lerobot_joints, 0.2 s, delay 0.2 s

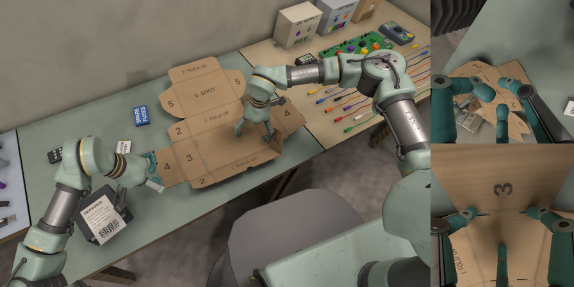R joints 95 22 -107 90 -112 89 69, 529 -94 20, 0 -1 -100, -87 49 -1, 89, tips 0 -53 147, 45 27 147, -45 26 147. L joints 52 62 -39 114 -115 111 101, 421 265 94, 1 -47 -88, -1 88 -47, 10, tips 0 0 147, 17 -10 108, -16 -9 108. Torso joints 259. Base. Camera 94 215 763, 49 -19 -85, -35 -94 1
{"right_j1.pos": 95.4, "right_j2.pos": 22.2, "right_j3.pos": -107.3, "right_j4.pos": 89.8, "right_j5.pos": -111.6, "right_j6.pos": 89.3, "right_j7.pos": 69.5, "right_grip.pos": 63, "right_thumb_x.pos": 0.0, "right_thumb_y.pos": -52.9, "right_thumb_z.pos": 146.6, "right_index_x.pos": 45.4, "right_index_y.pos": 26.7, "right_index_z.pos": 146.6, "right_middle_x.pos": -45.2, "right_middle_y.pos": 26.0, "right_middle_z.pos": 146.8, "left_j1.pos": 52.3, "left_j2.pos": 62.0, "left_j3.pos": -39.2, "left_j4.pos": 114.1, "left_j5.pos": -115.3, "left_j6.pos": 110.7, "left_j7.pos": 101.3, "left_grip.pos": 7, "left_thumb_x.pos": 0.0, "left_thumb_y.pos": 0.4, "left_thumb_z.pos": 147.0, "left_index_x.pos": 16.8, "left_index_y.pos": -9.7, "left_index_z.pos": 107.8, "left_middle_x.pos": -16.4, "left_middle_y.pos": -9.3, "left_middle_z.pos": 108.0, "t1.pos": 259.1, "forward.pos": 0.0, "left.pos": 0.0, "turn_left.pos": 0.0}

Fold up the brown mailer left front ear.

{"right_j1.pos": 94.9, "right_j2.pos": 20.3, "right_j3.pos": -106.8, "right_j4.pos": 89.7, "right_j5.pos": -111.7, "right_j6.pos": 89.4, "right_j7.pos": 71.3, "right_grip.pos": 63, "right_thumb_x.pos": 0.0, "right_thumb_y.pos": -54.1, "right_thumb_z.pos": 146.7, "right_index_x.pos": 45.2, "right_index_y.pos": 26.6, "right_index_z.pos": 146.6, "right_middle_x.pos": -45.1, "right_middle_y.pos": 25.8, "right_middle_z.pos": 146.9, "left_j1.pos": 52.2, "left_j2.pos": 62.1, "left_j3.pos": -39.1, "left_j4.pos": 114.2, "left_j5.pos": -115.3, "left_j6.pos": 110.7, "left_j7.pos": 101.3, "left_grip.pos": 7, "left_thumb_x.pos": 0.0, "left_thumb_y.pos": 0.7, "left_thumb_z.pos": 146.9, "left_index_x.pos": 16.6, "left_index_y.pos": -9.5, "left_index_z.pos": 108.5, "left_middle_x.pos": -16.5, "left_middle_y.pos": -9.4, "left_middle_z.pos": 107.9, "t1.pos": 259.1, "forward.pos": 0.0, "left.pos": 0.1, "turn_left.pos": 0.0}
